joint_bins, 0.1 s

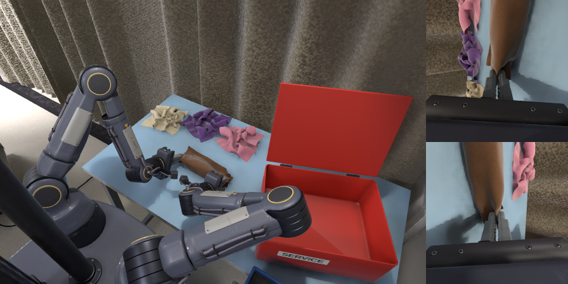R joints 35 59 44 139 -161 77 30, 471 -153 40, 86 1 -51, 51 1 86, 4. L joints -22 53 7 132 -141 69 66, 468 57 39, 86 1 -51, -51 -1 -86, 3. Torso joints 515. Base. Camera -55 -451 868, 58 38 -72, 55 -84 0

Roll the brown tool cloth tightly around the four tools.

128 128 128 130 129 130 128 4 127 128 129 129 130 128 128 2 128 128 128 128
